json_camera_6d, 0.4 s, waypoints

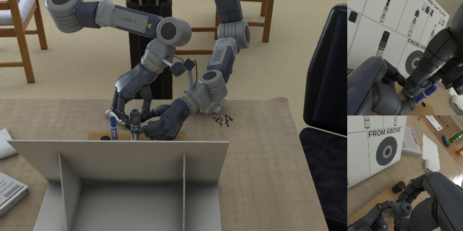R -99 1 1154, 0 80 60, -94 21 -27, 27, tips 15 25 125, 24 67 125, 6 67 125, -10 43 56, -22 42 50. L -96 28 1175, -95 24 20, 2 -61 79, 10, tips 15 -29 124, 16 -62 126, 7 -45 63, -10 -43 57, -22 -42 51. Base. Camera 1691, -1 -80 -60
{"right": {"position": [-0.099, 0.001, 1.154], "rotation": [0.338, 0.567, -0.751, -0.941, 0.207, -0.268], "gripper": 0.027, "thumb": [0.015, 0.025, 0.125], "index": [0.024, 0.067, 0.125], "middle": [0.006, 0.067, 0.125], "ring": [-0.010, 0.043, 0.056], "little": [-0.022, 0.042, 0.050]}, "left": {"position": [-0.096, 0.028, 1.175], "rotation": [-0.316, -0.756, -0.573, 0.015, -0.608, 0.794], "gripper": 0.010, "thumb": [0.015, -0.029, 0.124], "index": [0.016, -0.062, 0.126], "middle": [0.007, -0.045, 0.063], "ring": [-0.010, -0.043, 0.057], "little": [-0.022, -0.042, 0.051]}, "base": [0.000, 0.000, 0.000]}

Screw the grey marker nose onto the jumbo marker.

{"right": {"position": [-0.099, 0.001, 1.154], "rotation": [0.935, 0.209, -0.286, -0.355, 0.569, -0.742], "gripper": 0.033, "thumb": [0.015, 0.022, 0.124], "index": [0.023, 0.070, 0.125], "middle": [0.006, 0.070, 0.125], "ring": [-0.010, 0.040, 0.062], "little": [-0.022, 0.039, 0.055]}, "left": {"position": [-0.096, 0.028, 1.175], "rotation": [-0.316, -0.756, -0.573, 0.015, -0.608, 0.794], "gripper": 0.000, "thumb": [0.015, -0.033, 0.123], "index": [0.015, -0.057, 0.125], "middle": [0.007, -0.044, 0.068], "ring": [-0.010, -0.042, 0.060], "little": [-0.021, -0.041, 0.055]}, "base": [0.000, 0.000, 0.000]}
